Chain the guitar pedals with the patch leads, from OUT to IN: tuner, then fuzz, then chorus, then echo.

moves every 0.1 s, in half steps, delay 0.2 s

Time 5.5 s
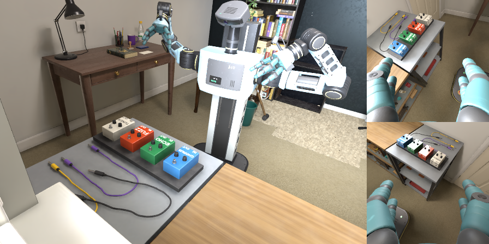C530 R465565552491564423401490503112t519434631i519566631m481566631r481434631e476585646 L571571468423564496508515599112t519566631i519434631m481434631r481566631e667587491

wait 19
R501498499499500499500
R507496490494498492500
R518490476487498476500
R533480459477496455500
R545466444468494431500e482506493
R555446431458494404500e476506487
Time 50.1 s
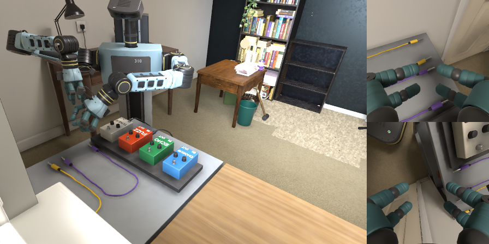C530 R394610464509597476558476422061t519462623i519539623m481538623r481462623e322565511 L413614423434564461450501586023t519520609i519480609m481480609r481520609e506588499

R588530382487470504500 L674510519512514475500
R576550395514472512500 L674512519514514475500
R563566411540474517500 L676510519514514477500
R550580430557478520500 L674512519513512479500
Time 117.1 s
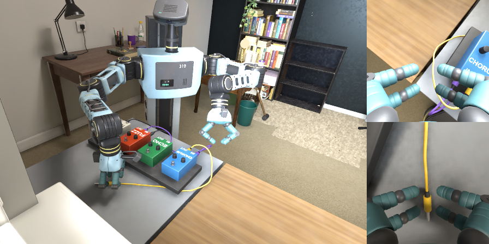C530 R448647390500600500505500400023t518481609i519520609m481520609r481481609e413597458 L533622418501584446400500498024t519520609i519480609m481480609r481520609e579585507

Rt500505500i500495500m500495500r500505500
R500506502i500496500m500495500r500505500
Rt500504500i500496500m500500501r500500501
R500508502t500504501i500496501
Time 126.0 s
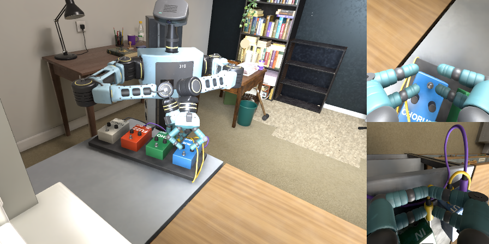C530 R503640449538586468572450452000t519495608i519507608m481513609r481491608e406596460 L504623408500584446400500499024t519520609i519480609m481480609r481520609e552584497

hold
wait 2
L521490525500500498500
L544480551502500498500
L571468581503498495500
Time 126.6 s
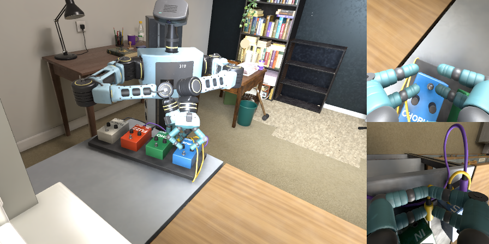C530 R503640449538586468572450452000t519495608i519507608m481512609r481491608e406596460 L504623408500584446400500499024t519520609i519480609m481480609r481520609e553583497

L591458602505498495500
L602454616507498493500
R500494502 L609452623507498493500
R500468502 L610452625509498492500
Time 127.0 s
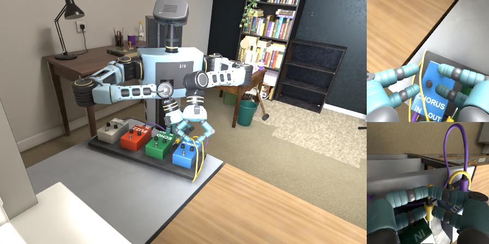C530 R503640449538586468572450452000t519495608i519507608m481512609r481491608e406596460 L515618419502585447400502499024t519520609i519480609m481480609r481520609e570580503

R502436500t500513488 L610452627510498490500
R510408486498502498500e515458493 L610452625510496490500e563488558
R521394468493504497500 L610450625510496490500e584482595
R537398447489506494500 L611452624510496490500
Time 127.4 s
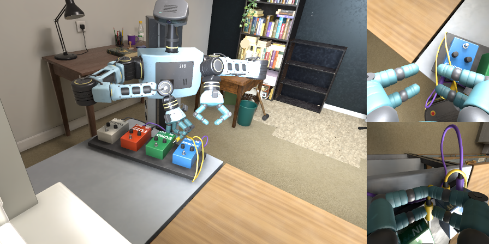C530 R503635449538586468572450452000t519495608i519507608m481512609r481491608e406593460 L532610438506586449400506498024t519520609i519480609m481480609r481520609e588577516

R548412428486510492500 L612452626510498490500
R556428413484512489500 L610452627510496490500
R558446402483514487500 L609452625510496490500
R558462392483516483500e553488491 L607452623509496492500
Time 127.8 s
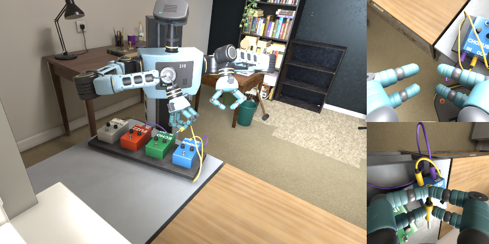C530 R508620440540584462569446452000t519495608i519507608m481512609r481491608e413588458 L549603457511588453401511497024t519520609i519480609m481480609r481520609e600576532

R557476386484518480500 L605452622509498492500
R554488383484518478500 L595458609
R552500381484518476500 L580464594507498495500
R552510379484518476500 L552476562
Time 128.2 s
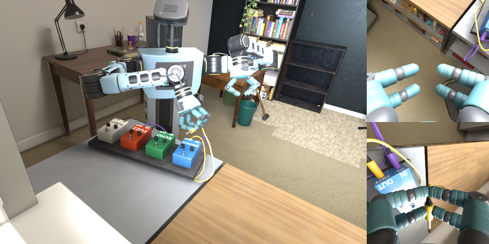C530 R518614423543577453560437451000t519495608i519507608m481512609r481491608e421587457 L566596476515589456401515496024t519520609i519480609m481480609r481520609e607578551

R552520379486518476500
R554530383486516476500 L509494515
R555540389488514478500e567530502
R559554398490514477500
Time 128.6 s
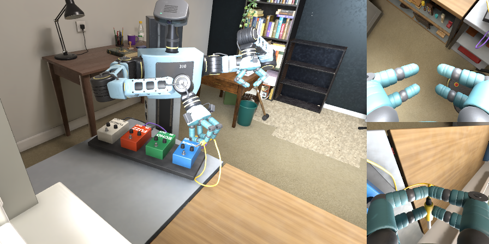C530 R527615405546568443547427450000t519495608i519507608m481512609r481491608e430591456 L574592485517589458402517496024t519520609i519480609m481480609r481520609e608579559

R564564412492512477500
R577570440494508479500
R590564472496504478500
R600550513501500482500
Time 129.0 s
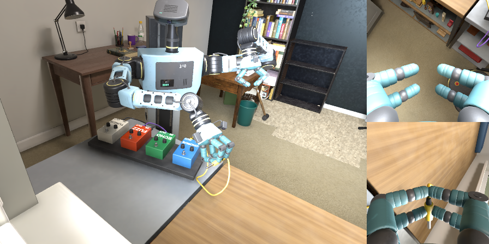C530 R536623388549560437535420451000t519495608i519507608m481512609r481491608e443596457 L574592485517589459402517495024t519520609i519480609m481480609r481520609e608579559

R602534549505496481500 L498498502
R600518574507492482500
R597510586509490482500e553510523
R592504593509490484500
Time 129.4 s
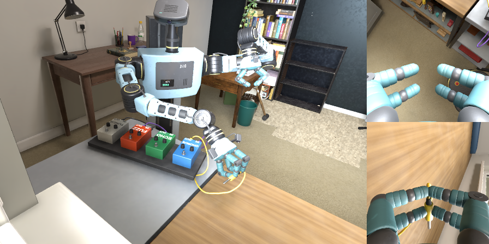C530 R552630390555556438527418450000t519495608i519507608m481512609r481491608e455600462 L574592485517589459402517495024t519520609i519480609m481480609r481520609e608579559

R587502598512490486500
R578500594512490488500
R566500584510490490500
R543500557
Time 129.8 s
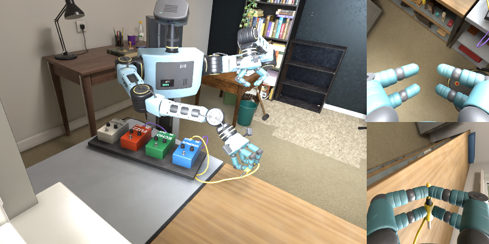C530 R567631404563554444523419447000t519495608i519507608m481512609r481491608e462601465 L574592486517589459402517495024t519520609i519480609m481480609r481520609e608579559

R522498533505496495500
hold
hold
R498498502
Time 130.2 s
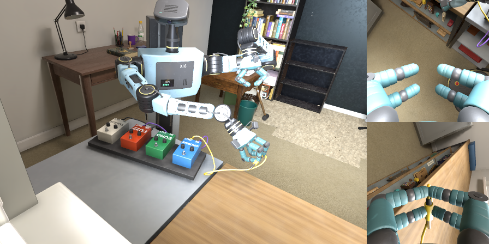C530 R574631413566554449522420444000t519495608i519507608m481512609r481491608e465602467 L574592486517589459402517495024t519520609i519480609m481480609r481520609e608579559

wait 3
R496498501 L496498501
R494498499
L496498499
L496498501
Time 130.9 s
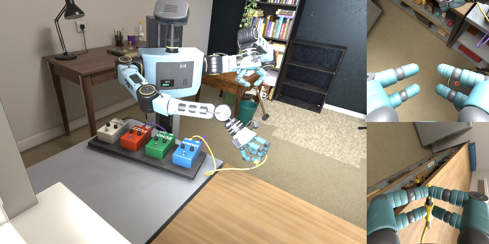C530 R574631413567554449521420444000t519495608i519507608m481512609r481491608e465602467 L574592485517589459402517495024t519520609i519480609m481480609r481520609e608579559

L496498501
hold
hold
L487512484491506506500
L476528466482514511500
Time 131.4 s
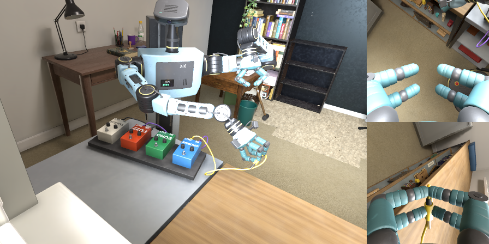C530 R574631413567554449521420443000t519495608i519507608m481512609r481491608e465602467 L574592485517589459402517495024t519520609i519480609m481480609r481520609e608579559

L464546444469524518500
L458556432458532524500
L455560429450536525500
L455560431444538526500
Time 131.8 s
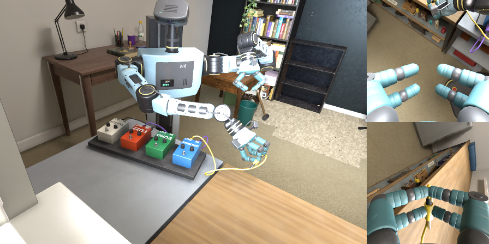C530 R574631413567554449521420443000t519495608i519507608m481512609r481491608e465602467 L570598478506584447401509503024t519520609i519480609m481480609r481520609e609583562

L456562433439538525500
L456568437435536524500
L461578442433532522500
L467590453434530520500
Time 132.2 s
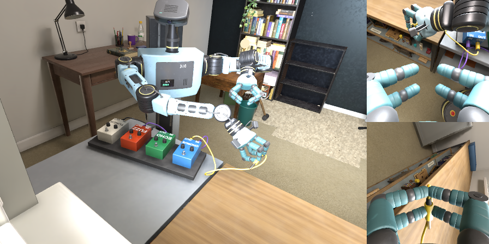C530 R574631413567554449521420443000t519495608i519507608m481512609r481491608e465602467 L563607466484564425402500521024t519520609i519480609m481480609r481520609e609589571

L477592472444524516500
L484586491457520512500
L489562504
hold
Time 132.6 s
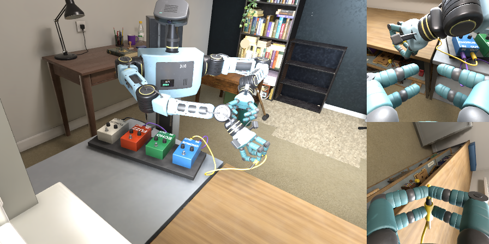C530 R574631413567554449521420443000t519495608i519507608m481512609r481491608e465602467 L559620459468536412406500534024t519520609i519480609m481480609r481520609e609594576

R496498503 L495516505
hold
hold
hold
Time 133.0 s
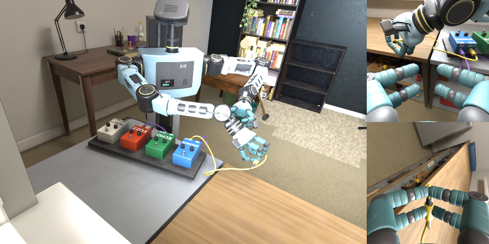C530 R574631413567554449521420443000t519495608i519507608m481512609r481491608e465602466 L558625460465531412407500537024t519520609i519480609m481480609r481520609e608594577

R488468514501498506500
R476434527502496512500 L496498501
R463400541508494523500e478434481
R449386554512490534500
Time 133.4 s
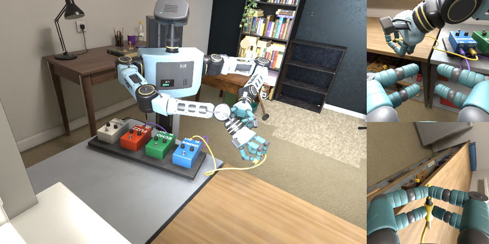C530 R573628414566556450524421443000t519495608i519507608m481512609r481491608e463601465 L558625460465532412407500537024t519520609i519480609m481480609r481520609e608594577

R435386568516486542500
R421398581518484546500
R408416589516482544500
R397434595511480541500
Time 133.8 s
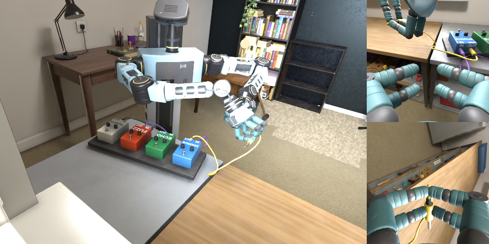C530 R564612423557570457541431440000t519495608i519507608m481512609r481491608e460589463 L558625460465531412407500537024t519520609i519480609m481480609r481520609e608595577

R389452597506480533500
R385470598501478528500e423478477
R381486596498478523500e411488477
R379504595497478519500
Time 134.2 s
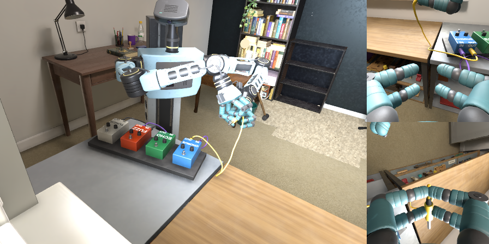C530 R548603438547582466558442443000t519495608i519506608m481512609r481491608e450583460 L558625460465531412407500537024t519520609i519480609m481480609r481520609e608595577

R376522593497478517500
R378538589494478513500t500513487 L496494499
R381556582494478511500 L483472487506496501500
R383570574495478507500 L466448471516492501500
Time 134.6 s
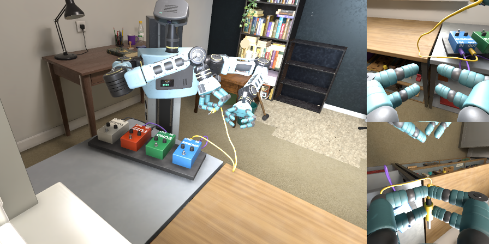C530 R530605452544584468569446452000t519495609i519506608m481512609r481491608e435584457 L558625459465532412407500537024t519520609i519480609m481480609r481520609e608595577

R392588564497478507500 L436428448531484501500e510488384
R400604552499480506500 L408422429545476500500e501474323
R412618540501480508500 L383434413555468498500e471454269
R421626526503482508500 L365454406560460495500
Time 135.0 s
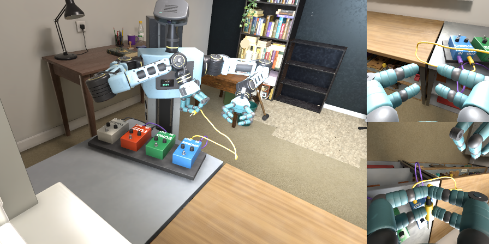C530 R513617463545584471576447462000t519495609i519506608m481512609r481491608e418592457 L551616453470543415405495531024t519520609i519480609m481480609r481520609e610594563

R436620507 L357476402560454493500
R450604493503492504500 L350492401557448490500
R468570489 L350510401551448489500
L358526409544450486500
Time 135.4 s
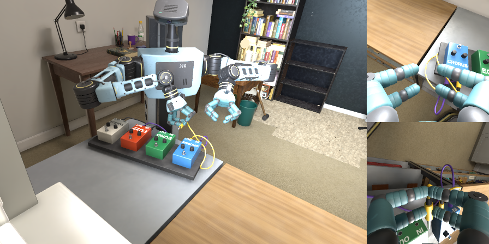C530 R503636465544586475580449468000t519495609i519506608m481512609r481491608e405600461 L531612437489569428401490506024t519520609i519480609m481480609r481520609e596585524

L391550434532460488500
L430564460523470490500
L466556482
L489536494
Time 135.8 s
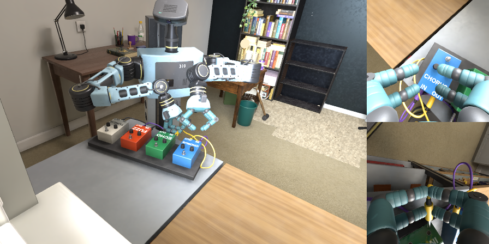C530 R500641464544586476580450468000t519495609i519506608m481512609r481491608e402602463 L513618425509583445402499482024t519520609i519480609m481480609r481520609e569581502

L498516498500496500500
hold
hold
hold
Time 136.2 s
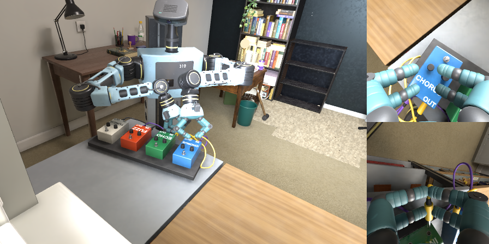C530 R500641464544586476581450468000t519495609i519506608m481512609r481491608e402602463 L511622424512584447402500478024t519520609i519480609m481480609r481520609e565582500

hold
hold
R502500502 L503498504
R505500503 L505500503
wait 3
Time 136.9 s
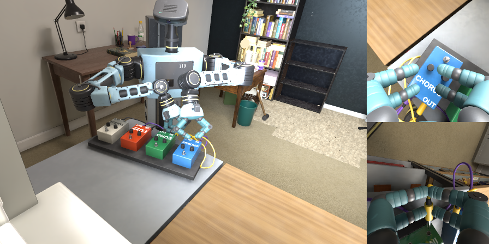C530 R501641464544586476580450468000t519495609i519506608m481512609r481491608e402603463 L511623424512584447402500478024t519520609i519480609m481480609r481520609e565582500

hold
R495494497504500499500 L501510506
R491490494506498499500 L499522508
R490490488506498499500 L499532508502500500500
R489494484 L499536506
